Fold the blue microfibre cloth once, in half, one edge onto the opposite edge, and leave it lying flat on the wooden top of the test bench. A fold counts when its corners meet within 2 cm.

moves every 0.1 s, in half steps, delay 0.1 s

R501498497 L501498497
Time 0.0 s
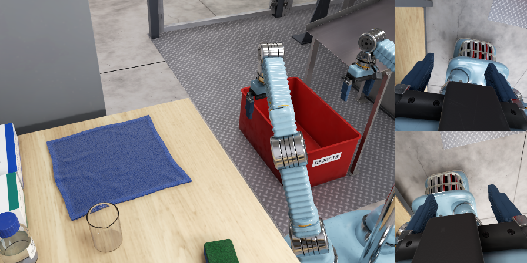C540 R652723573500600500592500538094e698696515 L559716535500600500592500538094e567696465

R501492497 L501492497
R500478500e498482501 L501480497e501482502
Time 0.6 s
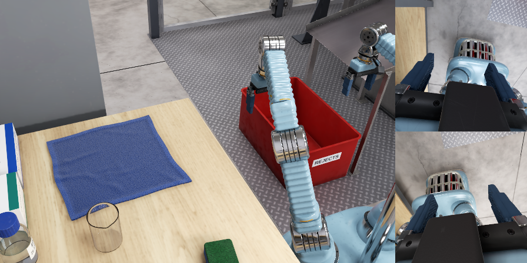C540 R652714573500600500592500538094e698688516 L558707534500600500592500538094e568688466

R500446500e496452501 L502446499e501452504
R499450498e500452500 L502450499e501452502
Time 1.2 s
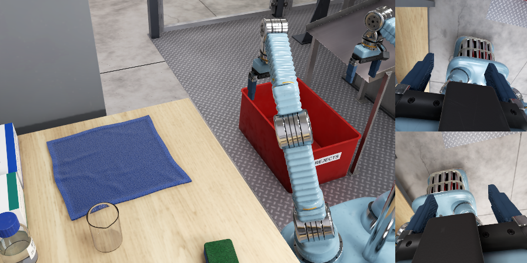C540 R652703573500600500592500538094e698677516 L558696535500600500592500538094e568677466

hold
hold
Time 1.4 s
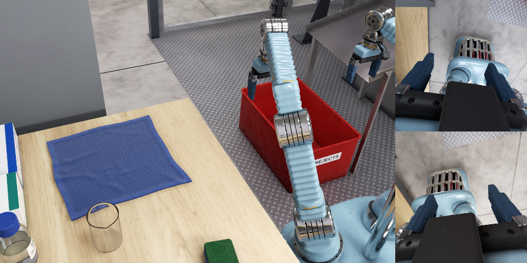C540 R652703573500600500592500538094e698675515 L558696535500600500592500538094e567676465

hold
L471488491504492505493
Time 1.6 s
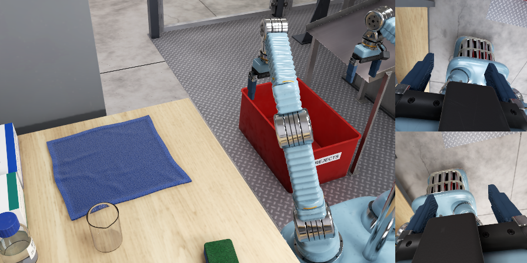C540 R652703573500600500592500538094e698675515 L558696535500600500592500538094e567676465

L439482483508484510483
L407474475512478515500
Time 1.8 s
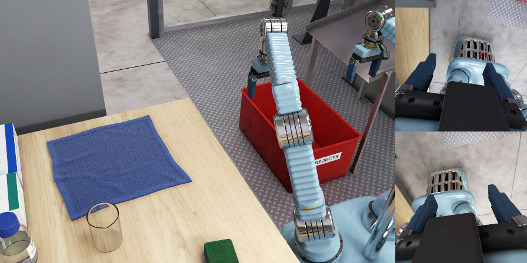C540 R652703573500600500592500538094e698675515 L553695533497600502590502543077e567676464

L393474472512474517489
L384474470513472519500
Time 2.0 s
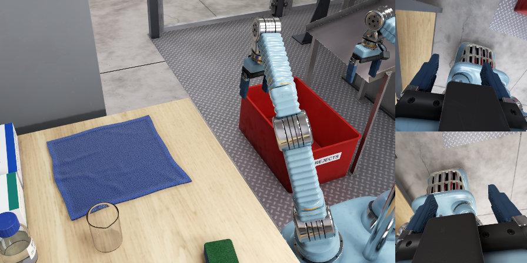C540 R652703573500600500592500538094e698675515 L543693531492600505587504550066e566676462

L381476469513470519490
L379478468513470519500
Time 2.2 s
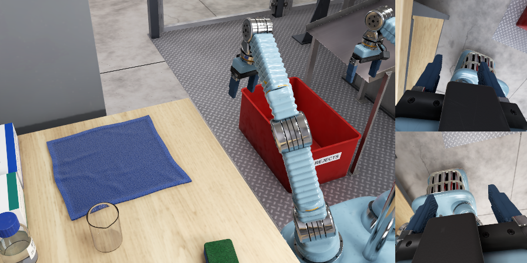C540 R652703573500600500592500538094e698675515 L535691529487599508583506556060e565676461

L379480468513470519489
L379482468514472521500
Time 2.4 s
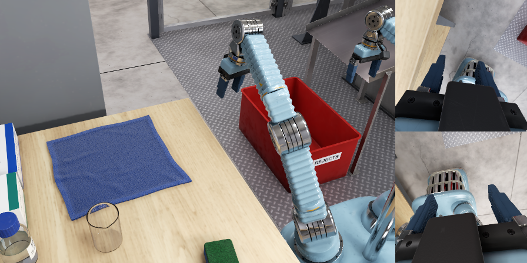C540 R652703573500600500592500538094e698675515 L521689525479597511574509566045e563677460

L379482468514470521490
L379486468514470521500
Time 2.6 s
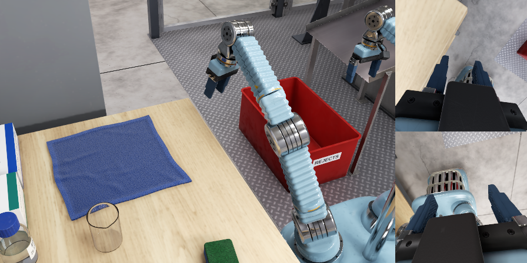C540 R652703573500600500592500538094e698675515 L509688522472595513567510573035e561677460

L381488469514470521500
L379492468514470521500
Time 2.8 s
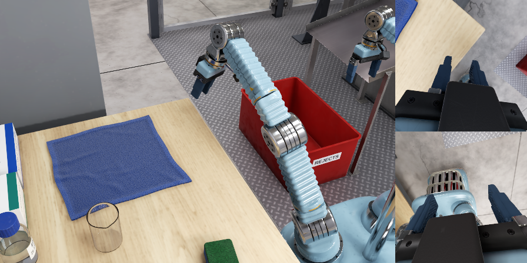C540 R652703573500600500592500538094e698675515 L498687520465593514559511580035e560678461

L378492466514470521500
L383496468513472519500
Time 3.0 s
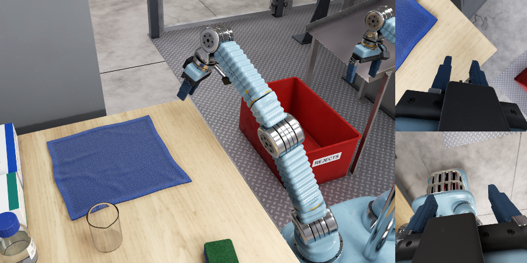C540 R652703573500600500592500538094e698675515 L489686517459590514552511585035e559679461

L390496470511474519500
L404498474510476518500
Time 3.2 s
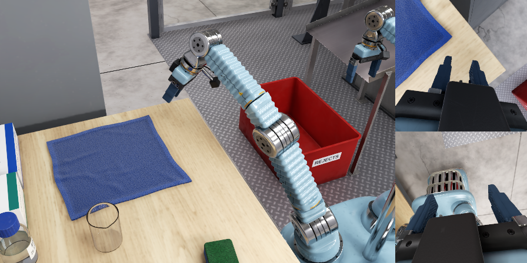C540 R652703573500600500592500538094e698675515 L475686514452587513542510590035e554681464

R502498499 L423498478509480514500
L454498489505488509500
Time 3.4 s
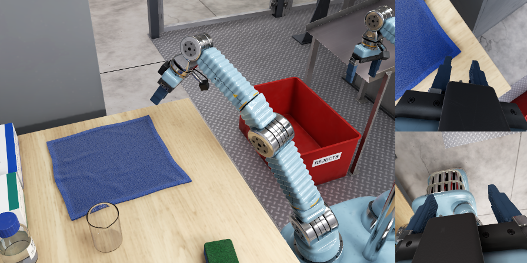C540 R652703573500600500592500538094e698675515 L467687511447584512535509593035e552683466

hold
hold
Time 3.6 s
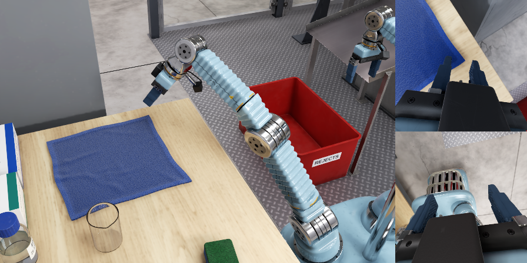C540 R652703573500600500592500538094e698675515 L465687511445583511533509594035e551684467

hold
hold
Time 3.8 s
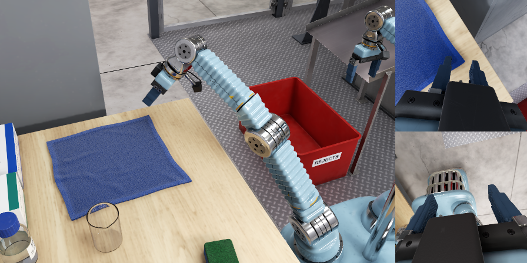C540 R652703573500600500592500538094e698675515 L465687511445583511533509594035e551684467

hold
hold
L503494497
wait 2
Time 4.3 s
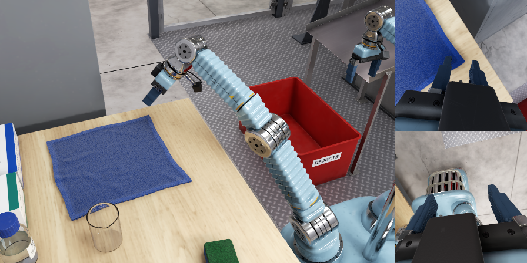C540 R652703573500600500592500538094e698675515 L465687511445583511533509594035e551684467

L504496499
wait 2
L489522506
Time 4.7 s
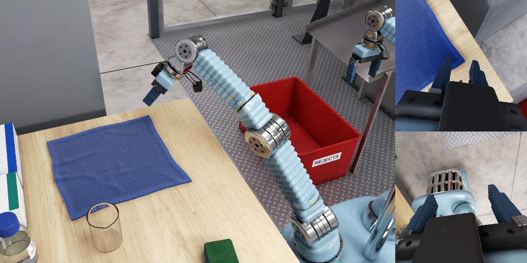C540 R652703573500600500592500538094e698675515 L465686511445583511533509594035e551684467

L479550512499500498500
L477566512
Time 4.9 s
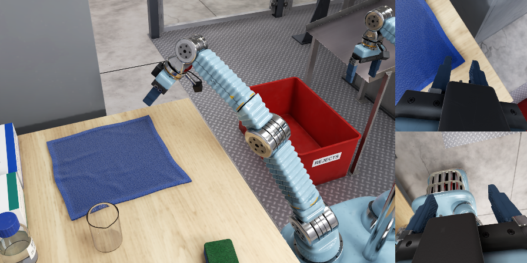C540 R652703573500600500592500538094e698675515 L464689511445583511533509594035e551683466

L486564507
L494550502502500499500
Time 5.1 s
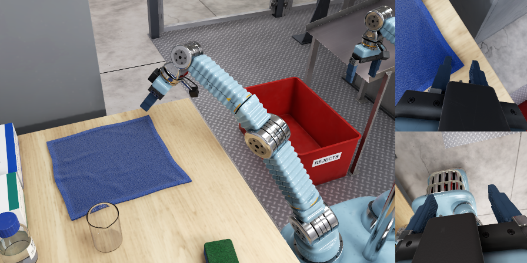C540 R652703573500600500592500538094e698675515 L462694513446583511533509594035e551683465

L500536500
L502518499
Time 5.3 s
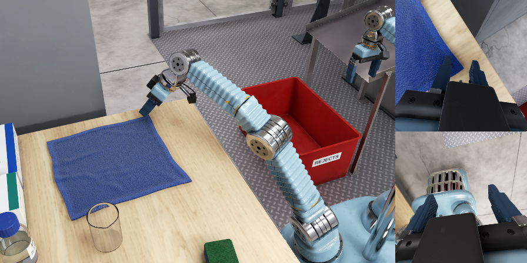C540 R652703573500600500592500538094e698675515 L461701513446583511533509594035e552682462

hold
L502498499
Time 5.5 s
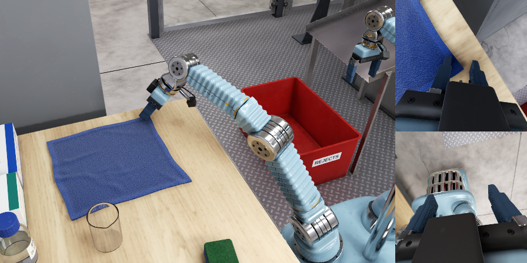C540 R652703573500600500592500538094e698675515 L461703513446583511533508594035e552682462

L502498499500500500465
hold
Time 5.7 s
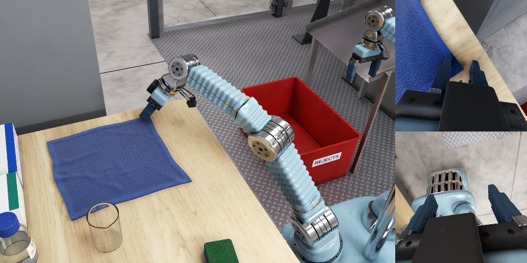C540 R652703573500600500592500538094e698675515 L461703513446583511533508594035e552682461

hold
hold
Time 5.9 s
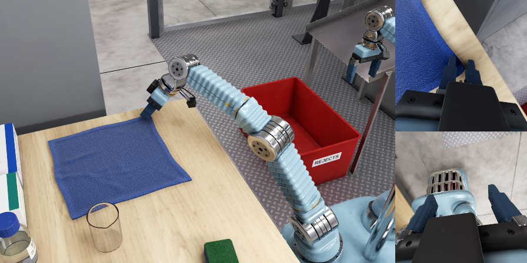C540 R652703573500600500592500538094e698675516 L461703513446583511533508594006e552682461

hold
hold
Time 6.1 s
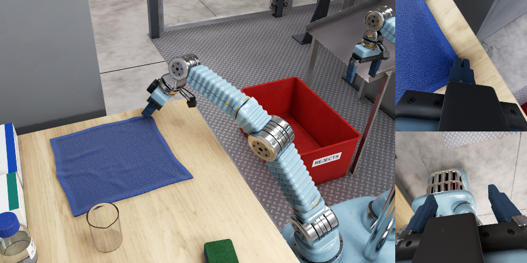C540 R652703573500600500592500538094e698675516 L461703513446583511533508594003e552682461

L502498499
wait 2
L503480497504494499500
L504458492508486499500
L508436480513476502500
